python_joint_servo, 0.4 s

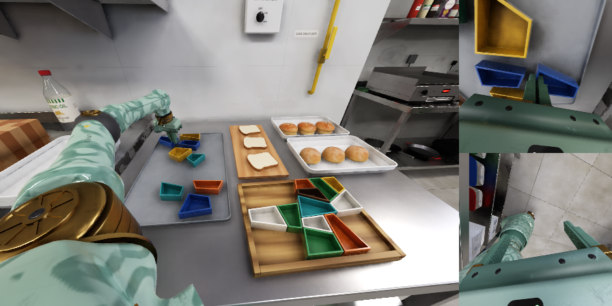R joints 170 72 -130 128 -104 125 -172, 348 -328 1088, 0 0 -100, -1 -100 0, 110. L joints 107 86 -99 50 120 -91 24, 391 769 913, 17 11 -98, -55 83 0, 3. Torso joints 251. Base. Head 50 34. Camera 160 69 1305, 53 64 -56, 77 -64 0
right.servo_j([2.959, 1.263, -2.260, 2.230, -1.811, 2.179, -3.003])
right.gripper.move(0.110)
left.servo_j([1.867, 1.503, -1.731, 0.869, 2.097, -1.580, 0.414])
left.gripper.move(0.003)
torso.move(0.251)
base.move(0.000, 0.000, 0.000)
head.move(0.878, 0.592)

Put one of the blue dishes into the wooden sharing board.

right.servo_j([2.959, 1.263, -2.261, 2.230, -1.812, 2.179, -3.004])
left.servo_j([1.965, 1.566, -1.618, 1.154, 2.045, -1.821, 0.766])
left.gripper.move(0.000)
